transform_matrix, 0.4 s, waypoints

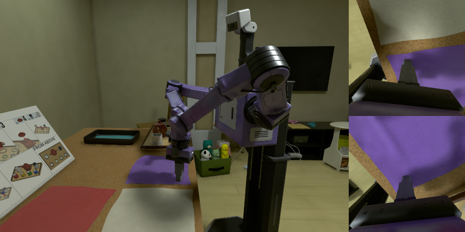R 384 51 14, 4 4 -100, 84 -55 1, 0. L 418 231 14, 3 4 -100, 84 -54 1, 0. Base. Camera 547 900 410, -16 -96 -22, -99 17 -1
right matrix: 0.544 0.838 0.041 0.384 0.837 -0.546 0.039 0.051 0.055 0.013 -0.998 0.014; gripper: 0.000
left matrix: 0.539 0.842 0.032 0.418 0.841 -0.540 0.040 0.231 0.051 0.006 -0.999 0.014; gripper: 0.000
base: 0.000 0.000 0.000

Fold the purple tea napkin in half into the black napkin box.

right matrix: 0.552 0.833 0.031 0.376 0.832 -0.553 0.040 0.053 0.051 0.004 -0.999 0.010
left matrix: 0.539 0.842 0.023 0.410 0.841 -0.539 0.041 0.232 0.047 -0.002 -0.999 0.010
